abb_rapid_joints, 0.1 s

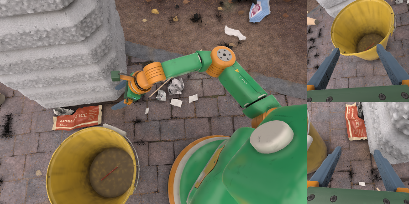R joints 92 26 -82 86 -106 63 30, 513 -11 241, 52 37 -77, 55 -83 -3, 70. L joints 101 123 -54 112 132 -90 131, 256 328 364, 67 -39 -63, -68 -68 -29, 80. Torso joints 15. Camera 227 98 846, 25 -27 -93, -79 -62 -4
T_ROB_R: MoveAbsJ [92.2,26.2,-82.1,86.5,-106.3,62.8,30.4], vmax, fine, tool0;
T_ROB_R: g_MoveTo 70.5;
T_ROB_L: MoveAbsJ [101.1,122.9,-54.3,111.5,131.9,-90.1,131.1], vmax, fine, tool0;
T_ROB_L: g_MoveTo 80.0;
Set_torso [15.2];

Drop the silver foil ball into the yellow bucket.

T_ROB_R: MoveAbsJ [87.2,29.4,-84.4,84.5,-108.3,59.9,28.4], vmax, fine, tool0;
T_ROB_R: g_MoveTo 73.5;
